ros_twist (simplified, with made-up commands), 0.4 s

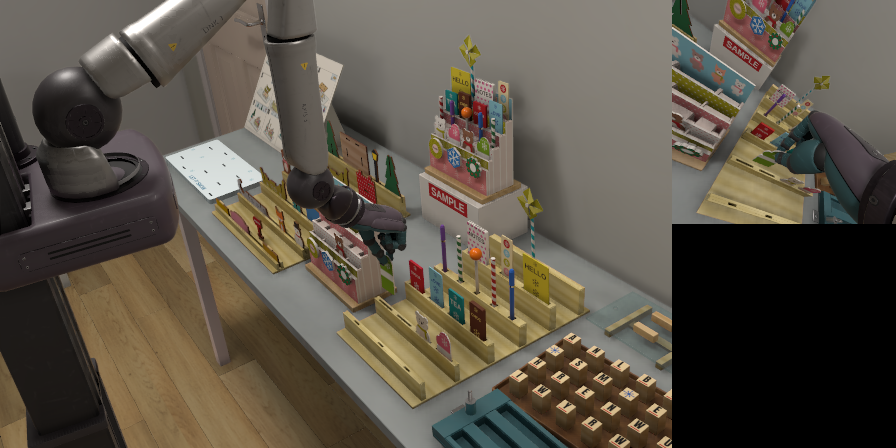R 492 23 160, 7 1 -100, 99 9 7, 0, tips 15 41 125, 16 54 126, 7 44 68, -10 40 60, -21 40 54. Base. Camera 81 -1037 917, 25 82 -51, 92 -36 -13

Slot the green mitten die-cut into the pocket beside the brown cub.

twist: {linear: {x: -0.037, y: 0.172, z: 0.078}, angular: {x: -0.02, y: 0.01, z: 0.00}}
gripper: {position: 0.000}
thumb: {thumb_x: 0.000, thumb_y: 0.000, thumb_z: 0.000}
index: {index_x: 0.000, index_y: 0.000, index_z: 0.000}
middle: {middle_x: 0.000, middle_y: 0.000, middle_z: 0.000}
ring: {ring_x: 0.000, ring_y: 0.002, ring_z: -0.002}
little: {little_x: 0.000, little_y: 0.000, little_z: 0.000}
cmd_vel: {linear: {x: 0.000, y: 0.000}, angular: {z: 0.000}}
